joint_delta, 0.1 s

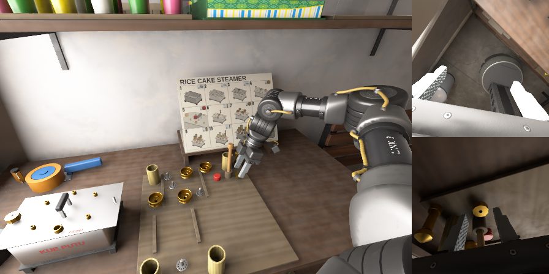R joints 113 66 -122 93 -64 19 54, 512 -474 47, 14 28 -95, -91 42 0, 44. L joints -9 135 30 126 -72 44 155, 361 396 281, 0 0 -100, 10 -99 0, 110. Torso joints 602. Base. Head -34 32. Camera 124 -50 541, 70 -48 -52, -56 -83 0

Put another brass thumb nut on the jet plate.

R476502501503521488501500 B500500500
